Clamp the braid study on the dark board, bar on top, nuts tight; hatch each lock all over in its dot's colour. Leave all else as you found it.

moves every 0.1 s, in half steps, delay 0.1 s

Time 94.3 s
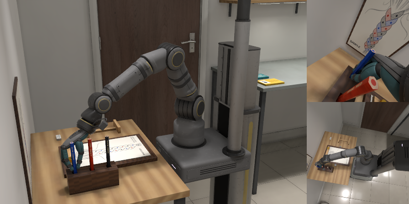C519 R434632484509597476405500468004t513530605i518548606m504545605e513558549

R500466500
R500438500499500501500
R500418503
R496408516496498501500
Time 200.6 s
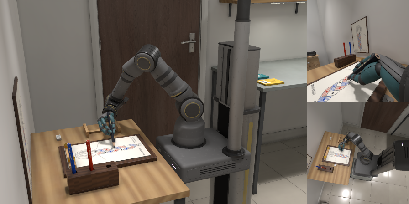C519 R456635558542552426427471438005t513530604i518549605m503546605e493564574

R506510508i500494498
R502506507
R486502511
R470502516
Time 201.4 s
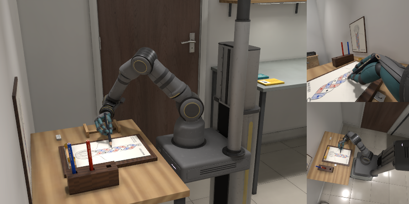C519 R452637561543551426427471438005t513530604i519548605m503546605e490568575

R528500486t501504498i499495498m500499499
R534500483t501505498
R525500483
R511500489
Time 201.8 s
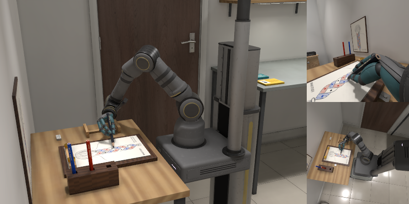C519 R456637559542551425427471439005t513530604i518548605m503546605e492565576

R490500499
R475500509t500505499
R463500517
R461500520
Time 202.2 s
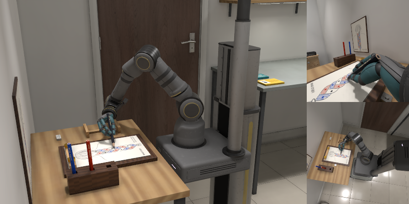C519 R454637559543551426427471438005t513529604i518548605m503546604e493565576

R466500515
hold
R503500494
R522500486
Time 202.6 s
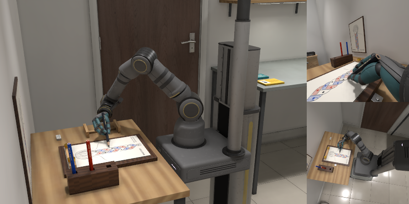C519 R450637561543551426427471438005t513529604i518548605m503546604e490568577

R537500480
R541500478
R531500483
R514500489
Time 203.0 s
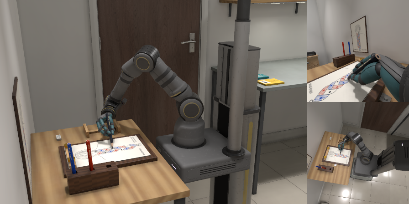C519 R455637558542551425427471439005t513530604i518549605m503546605e492565576

R489500500
R470500510
R459500519
R456502522
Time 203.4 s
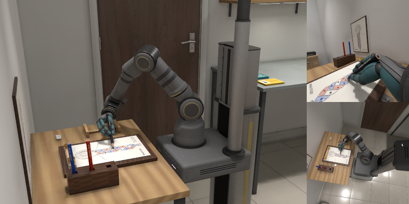C519 R454637558543551426427471438005t513530604i518548605m503546604e493565576

R465500516
R480500506
R504500493
R525500486
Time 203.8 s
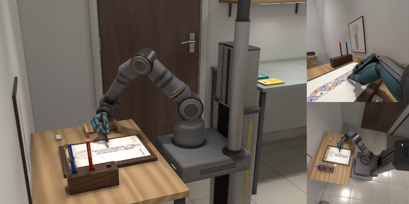C519 R449637560543551426427471438005t513530604i518548605m503546604e490568577

R539500480
R544500478
R532500481
R514500486
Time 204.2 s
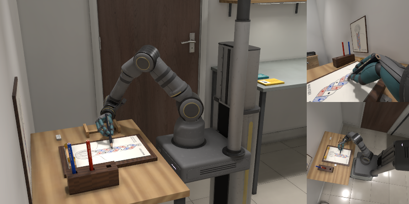C519 R454637558542552425427471439005t513530604i518549605m503546604e492565576

R490500499
R470500510
R456500519
R454500522
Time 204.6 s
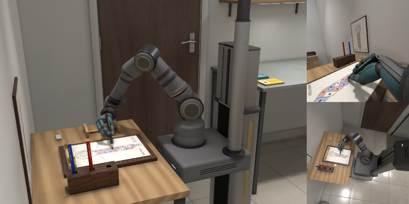C519 R453637557543552426427471438005t513530604i518548605m503546604e493565576

R462496513
R483490503
R535484495e524478490
R585482493
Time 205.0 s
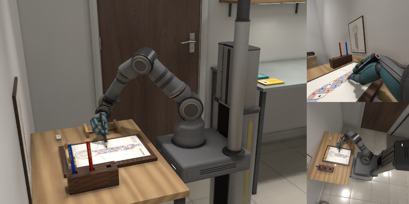C519 R448636559543552426427471438005t513530604i518548605m503546604e490568577

R600492494
R588502496
R552508498t500506498i499494498
Rt501507498i499493498
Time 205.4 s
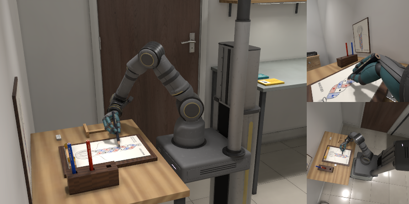C519 R462635558542552425427471439005t513530604i518548605m503546604e497562576

R508502500
hold
hold
Rt500505498i499495498
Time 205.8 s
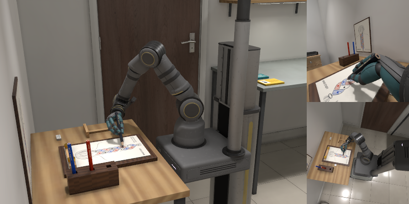C519 R464635558542552426427471438004t513530604i518548605m503546604e498561576

R501502501m501500500
R503506506
R504508507t501505499
R504508507
R499504496
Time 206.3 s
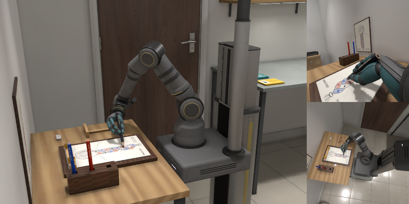C519 R465636559542552426427471438005t513529604i518548605m504546604e498561577

R490502479
R484500468t500506498
R481500468
R488500483
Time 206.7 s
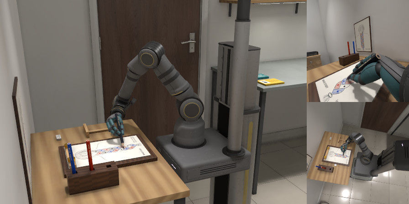C519 R464637557542552426427471438005t514529604i517548605m504546604e497562576

R499500504t499507498i500494498
R509500523
R515500534
R513500532t500507498m500499500
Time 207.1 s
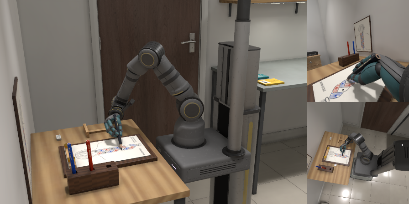C519 R463637556542552426427471438005t513530604i518548605m504546605e497562576

R507500524m500498500
R497500506
R489500486i499493498
R483500469
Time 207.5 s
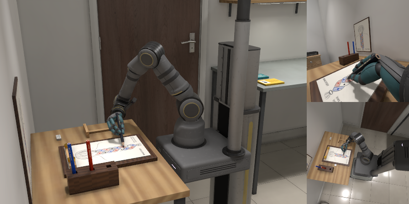C519 R464637560542552425427471438005t513530604i518548605m504546605e497562577

R480500461
R481500465
R486500475t500505499i499495498m500500499
R493500496
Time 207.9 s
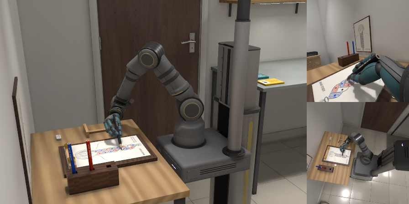C519 R462637556543551426427471438005t513530604i518548606m504546605e497562575

R504500516
R513502532t501507498m500500501
R519502541t501506498
R516500538m500499500
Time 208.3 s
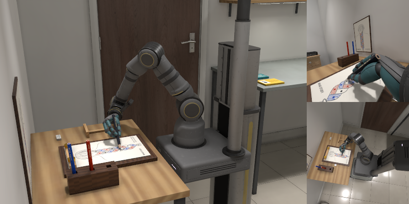C519 R462637556543551426427471438005t513530604i518548605m503546605e497562576

R507500527t500505499
R496500507
R486500483
R481500465
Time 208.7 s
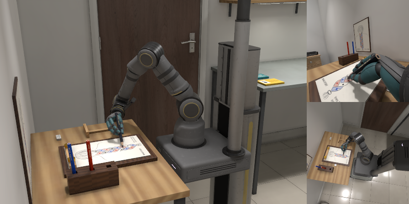C519 R463637561542551425427471439005t513530605i518549606m503546605e496562578

R477500455
R480500461
R484500473t500506498
R494500494
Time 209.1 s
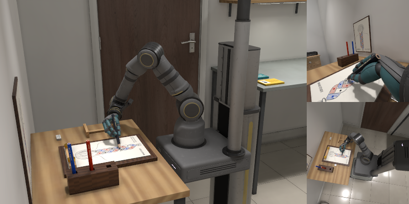C519 R460636555543551426427471438005t513530605i518548605m503546605e496562576

R506500517t500505498
R516502535
R522500546
R519500541
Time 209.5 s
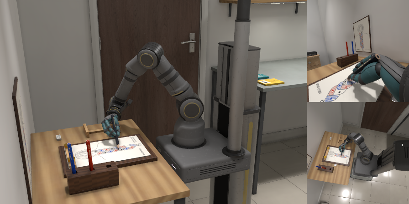C519 R460636555542552426427471438005t513530604i518549605m503546605e496562576

R509500528
R496500507
R486500483e494504486
R480500466
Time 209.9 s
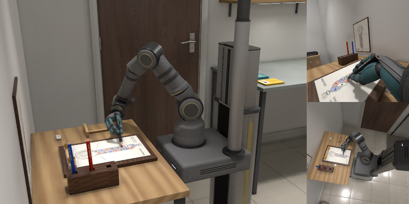C519 R463637561542551425427471439005t513530604i518549605m503546605e496563578

R475500454
R478498456
R483492466
R508486497
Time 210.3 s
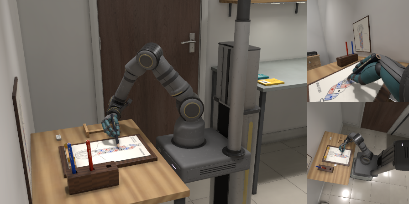C519 R459636555543551426427471438005t513529604i518548605m503546605e496563575

R549482536
R574488561
R574498561
R553506543t500507498
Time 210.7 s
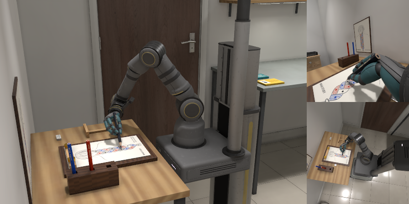C519 R464634558542552426427471438005t513529604i518548605m503546605e499560576

Ri499494498
R513504510t500508498i499493498m500499500
hold
R501500501
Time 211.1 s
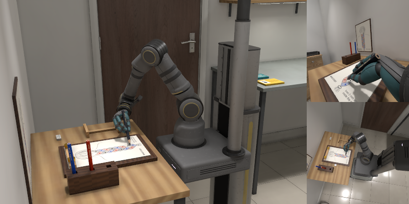C519 R471635563542552425427471438005t513530604i518548605m503546605e500560578

hold
hold
R500504503
R503508506
R503510508
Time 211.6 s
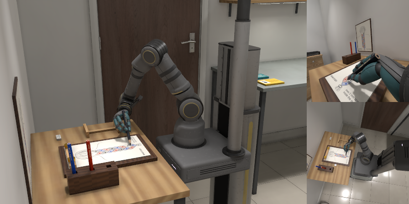C519 R471635563542552426427471438005t513530604i518548606m503546605e500560578

R500506508
R486504511
R472502514t501505499i500495498
R466502515
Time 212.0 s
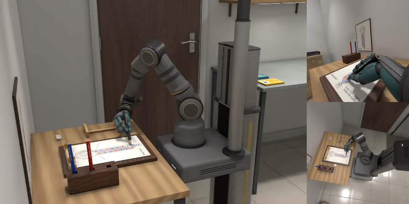C519 R471636564542551425427471438004t513530604i518548606m503546605e499561579

R470500510t501506498i499494497
R492500500t500507497i499493497
R511500491
R528500486t500506498i500494498
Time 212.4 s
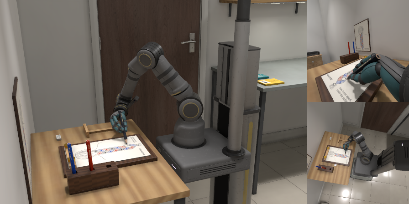C519 R467637566543551425427471438004t513530604i518548605m503545605e496563579

R532500484t500505499
R524500484
R508500489
R490500499
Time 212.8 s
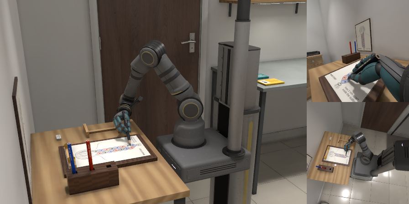C519 R471637564542552425427471439004t513530604i518548605m503546605e499561579

R475500509
R463500517
R461500520
R468500513
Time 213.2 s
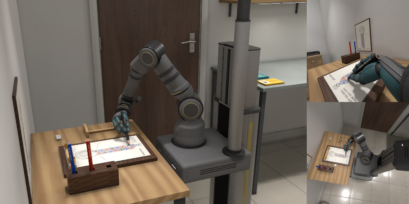C519 R470637564542551426427471438004t513530604i518548605m503546605e498562579

hold
R503500494
R521500487
R535500481
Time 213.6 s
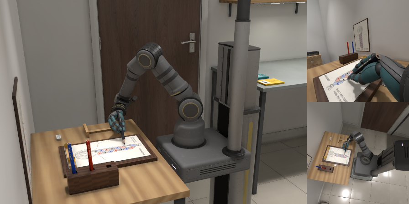C519 R465637566543551426427471438004t513530604i518548605m503545605e496563580

R539500480
R529500481
R513500487
R490500499
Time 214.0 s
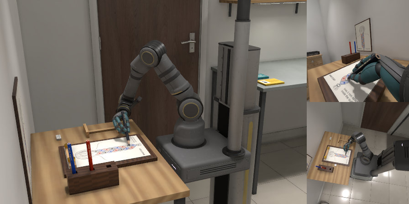C519 R471637563542552425427471439004t513530604i519548605m503546605e499561579

R472500512
R459500519
R456500522e472520500
R466500515
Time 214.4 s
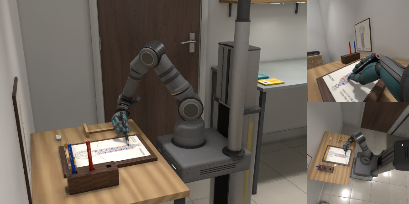C519 R468637564543551426427471438004t513530604i518548605m503545605e498562579

R480500506
R504500493
R525500486
R539500480
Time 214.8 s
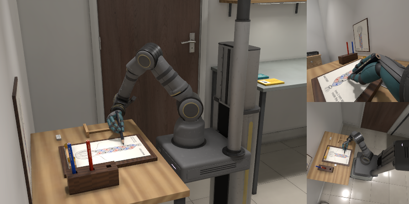C519 R464636565543551426427471438004t513530604i518548605m503545605e495563579

R544500478
R532500481
R513500487
R490500499
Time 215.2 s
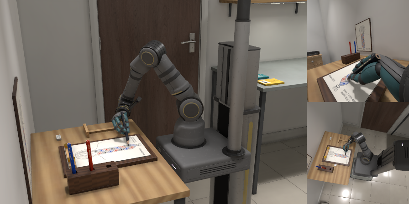C519 R470637562542552425427471439004t513530604i519548605m503546605e499561578

R470500510
R456500519
R454500522
R462496513
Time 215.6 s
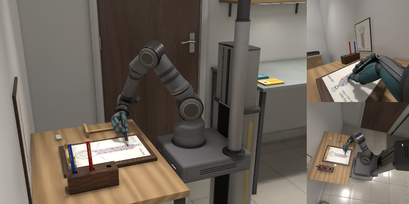C519 R467636563543551426427471438004t513530604i518548605m503545605e497562578

R475490503
R480484489
R481482482
R483492483
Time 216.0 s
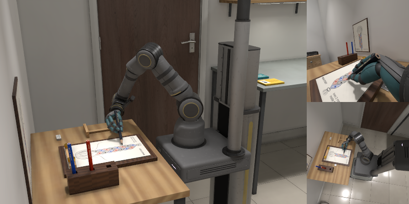C519 R462635564543552426427471438004t513530604i518548605m503546605e496563578

R487502487
R493508493
hold
Ri499496498
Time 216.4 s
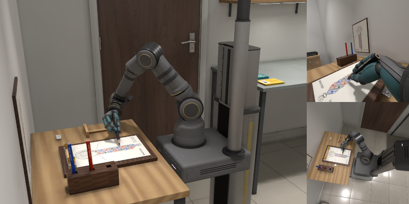C519 R460635562543552426427471438004t513530604i518548605m503546605e496563578

hold
hold
R487492493
R473486488
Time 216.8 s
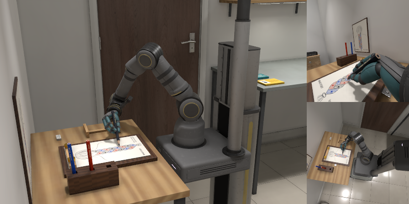C519 R460635562542552426427471438005t513530604i518549605m503546605e495563577

R450484477
R432490467
R417496461i499495499m501499499
R415500459t501506498
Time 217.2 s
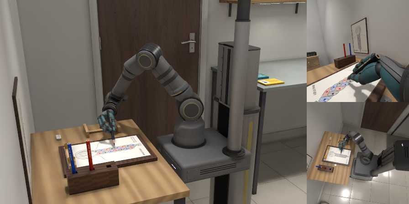C519 R454633559543552426427471438005t513530604i518549605m503546605e495564576

R427508466t501507498i499494499m500498499e467530485
R447514474i499493498m500498499
R470514485
R486510495
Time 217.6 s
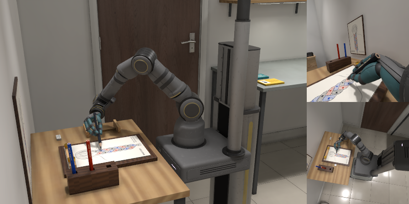C519 R442634553543552426427471438004t514530604i518548606m503545605e489568574

hold
hold
hold
R504504504
R504508507
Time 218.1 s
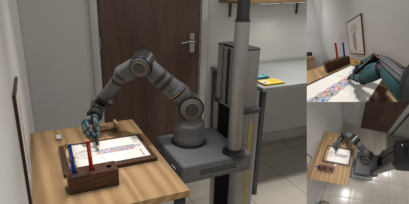C519 R440635552542552426427471438004t514530604i518548606m503545605e488570574

R506508508t499508497
R502506507
R494502509
R485502510t499505499i500495499m500499500
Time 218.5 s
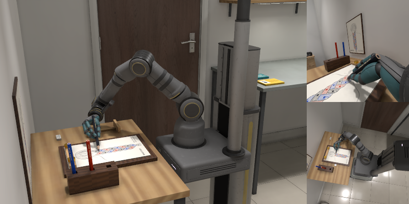C519 R441636553542552426427471438004t513530604i518548606m503546605e488570574

R479500513i500495498
R478500512
R483500509t500506498
R489500506t500507498i499494498
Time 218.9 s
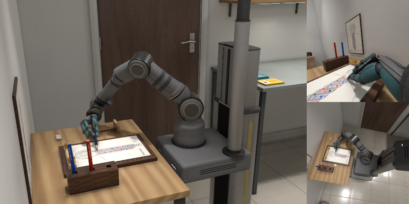C519 R439637555543551425427471438005t513530605i518548606m503545605e486572575

R493496499t500505498i499495498
R490490493
R480484480
R470482471
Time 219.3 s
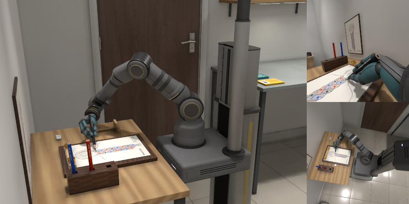C519 R437636555542551426427471438004t513530604i518548605m503545605e486572576

R470492471
R476504476
hold
R494506494
